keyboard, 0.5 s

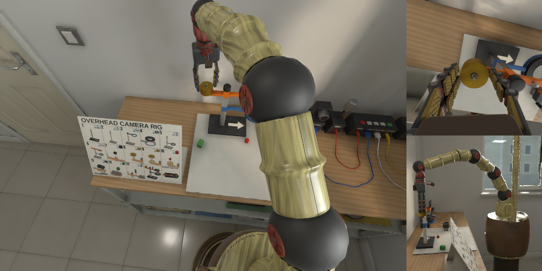R 15 602 611, 3 100 0, 99 -3 15, 59. Camera 1729, 0 86 51, 100 0 0

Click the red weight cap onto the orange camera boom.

> r5 z13
